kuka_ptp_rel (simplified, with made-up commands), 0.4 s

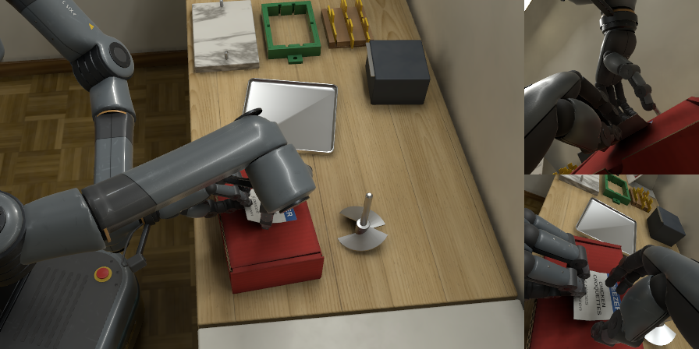R joints 76 35 -65 66 109 -69 -42, 642 -24 924, -12 -5 -99, 11 99 -6, 51, tips 17 13 124, 27 81 125, 6 81 125, -16 81 121. L joints 38 6 -70 75 -55 -100 101, 586 -25 919, 75 37 -55, -46 -30 -83, 0, tips 16 -43 123, 24 -56 124, 6 -57 124, -13 -52 120. Torso joints 630. Base. Camera 760 -611 1774, -14 60 -79, 98 22 -1

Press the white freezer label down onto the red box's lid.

R: PTP_REL {A1 -0.60, A2 0.21, A3 -1.50, A4 0.52, A5 0.47, A6 1.66, A7 -0.50}
R: GRIP(51.3)
L: PTP_REL {A1 -0.03, A2 -0.05, A3 -0.06, A4 -0.23, A5 0.01, A6 0.06, A7 0.19}
SET_torso({t1 1.2})
